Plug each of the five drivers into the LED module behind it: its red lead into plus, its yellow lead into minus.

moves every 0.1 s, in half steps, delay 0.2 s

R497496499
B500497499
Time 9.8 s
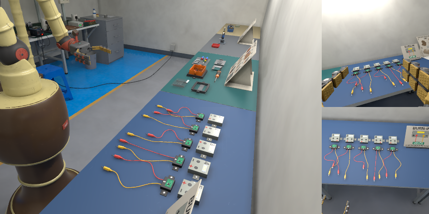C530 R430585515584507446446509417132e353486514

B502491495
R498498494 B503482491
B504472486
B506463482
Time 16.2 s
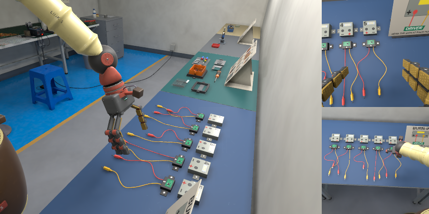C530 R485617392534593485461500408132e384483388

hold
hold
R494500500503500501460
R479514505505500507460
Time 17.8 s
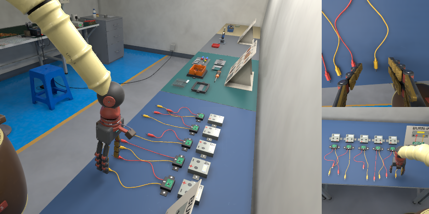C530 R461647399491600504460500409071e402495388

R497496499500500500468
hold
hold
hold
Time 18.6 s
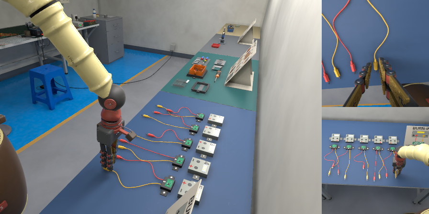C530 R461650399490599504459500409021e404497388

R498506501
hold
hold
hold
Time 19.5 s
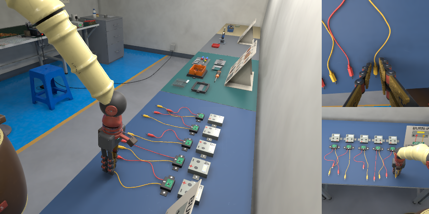C530 R462654399490599504460500408021e407500388

R496502501
R496500499
R496500499
R494502500
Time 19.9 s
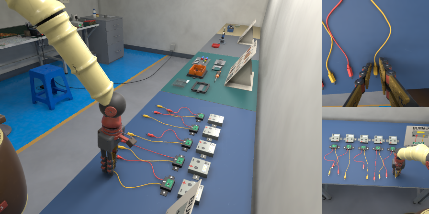C530 R461655399490599504460500408021e408500388

R494502502
R496500501
R497496499
hold
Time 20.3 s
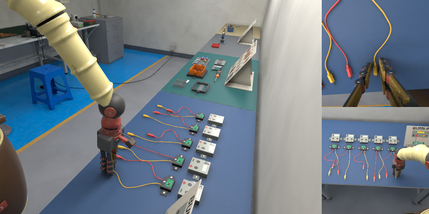C530 R460656399490599504460500408021e408501388

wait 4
R497498499
R497500499499500498479
hold
R497500499502500499500
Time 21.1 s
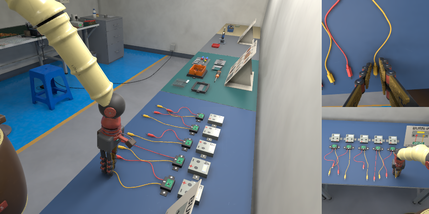C530 R460656399490599504460500408021e408501388

hold
hold
R498500501500500500500
hold
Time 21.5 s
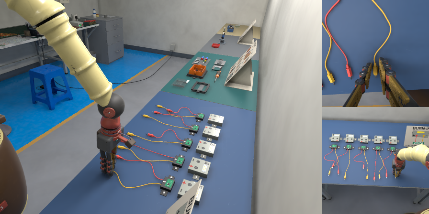C530 R460656399491599504460500408018e408501388

hold
hold
hold
R500496500
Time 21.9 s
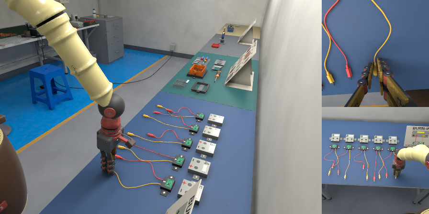C530 R460656399491599504460500408012e408501388

R504486499497500492500
R509472495495500485500
R516456492490500478500
R527448486486500473500
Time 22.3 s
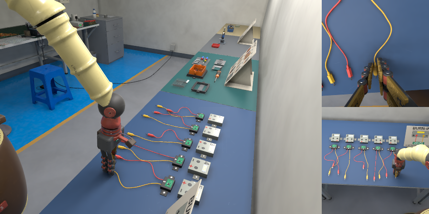C530 R461655399493600503460500408011e407500389

R544444480483498464500
R557448476481498458500
R560456477482498460500
R557466480482500462500
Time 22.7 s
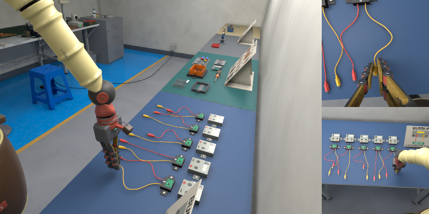C530 R468645396514599495461500408011e397492389

R557472480482500462500
R560474477482498460500
R563476474481498458500
R567480472480498454500
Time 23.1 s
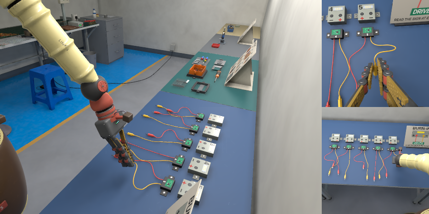C530 R481638392541590483461500408011e388494390

R569482472479500452500
R569486472481500452500
R570488471481498452500
R570494471478498450500e534586507
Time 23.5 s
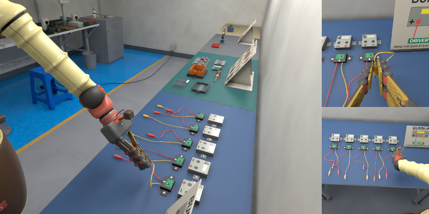C530 R496634386566570472462499408011e379511389

R569498472478498450500e569570510
R568506476482498453500
R562512476483498457500
R549516477485498463500e576584505
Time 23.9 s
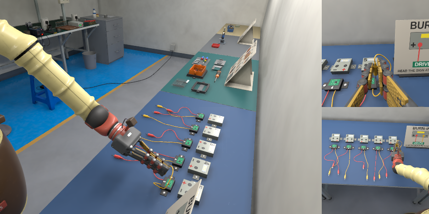C530 R511633381585538464462498407011e385528390

R540522480488498472500e584564505
R533524484494498483500e564550501
R521522488
R508506493
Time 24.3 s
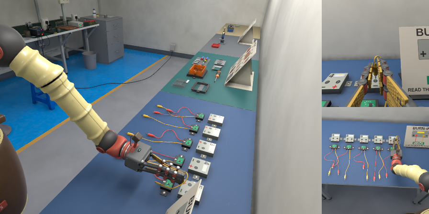C530 R524638376592512463463498407011e400544391

R501496496
hold
hold
hold
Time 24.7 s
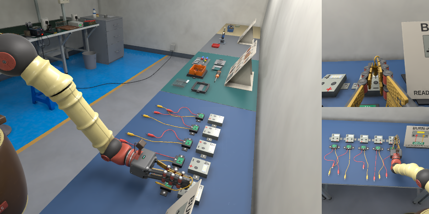C530 R527641375593509463463499407011e404549390

hold
R498494501
hold
hold
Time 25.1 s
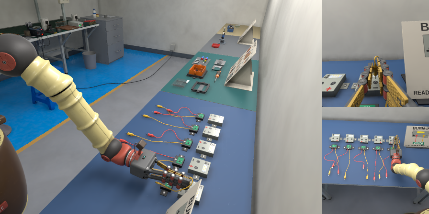C530 R527641375593509463463499407011e404549390

hold
R497500499
R497506499
R497510499
R497510499
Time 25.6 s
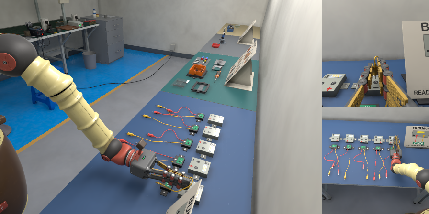C530 R527642375593509463463499407011e404549390

R496508499
R496504499
R497504499
R497504499499500503500
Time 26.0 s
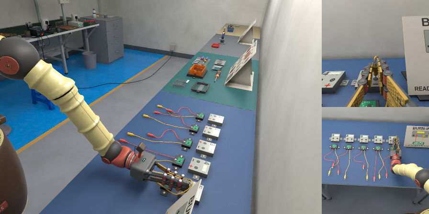C530 R527644375593509463463499407011e405551391

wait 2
R496500499
hold
R496500499
R496504499
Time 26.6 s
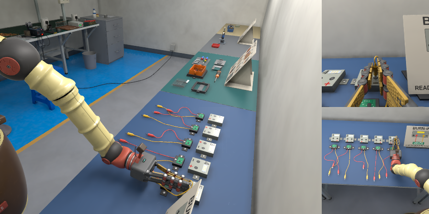C530 R527645375593509463463498407011e406552391

R496506499
R495510498503500503500
R493516498
R493516498501500504500
R491518499502500506500
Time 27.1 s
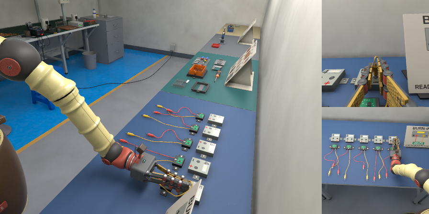C530 R527646375592510463463498407011e406552391

R491522499503500508500
R491524499
R491518499
hold
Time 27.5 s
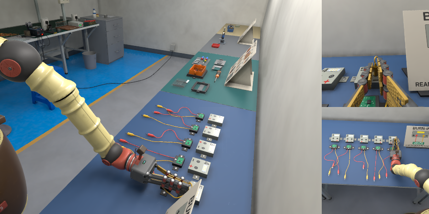C530 R527648375592510463463499407011e407553391

hold
R496506499501500504500
R497498499500500500510
R499496498500500500509
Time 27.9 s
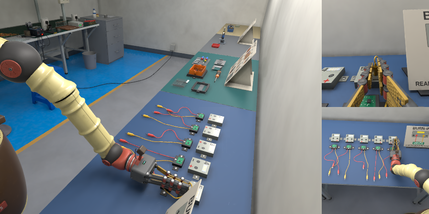C530 R527648375592510463463499407011e407554391

hold
hold
hold
hold
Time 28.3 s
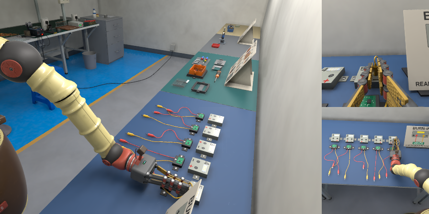C530 R527648375592510463463498407012e407553391

hold
hold
R496494501
R489488504504500505500
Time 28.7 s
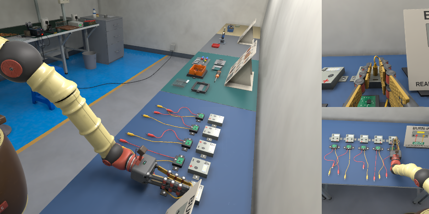C530 R528648375592511463463498407020e407553391

R477478506508500512500
R465464510511500519500
R457458515512500528500
R450450520514500535500
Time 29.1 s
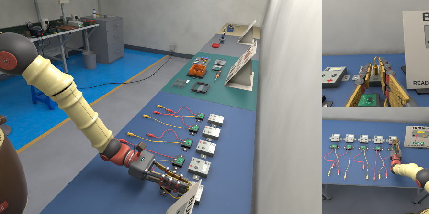C530 R525645376591518464463500407020e404548391

R440446523516500541500
R436444529517500543500
R435450533518500545500
R437462539518500545500
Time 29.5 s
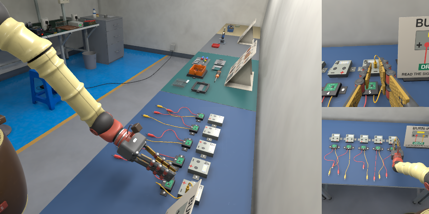C530 R513635381583544467464500407020e393526390

R438474547518498545500
R439488551517498543500
R444496551516500541500
R447502548516500539500
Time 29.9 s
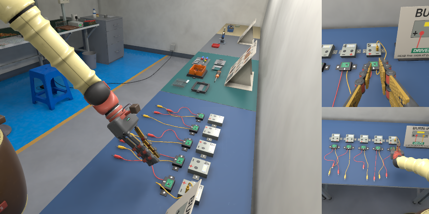C530 R499628389565572475465500406020e386503390

R453508546515500537500
R453512546513500536500
R451518547513498536500
R447524548515498537500
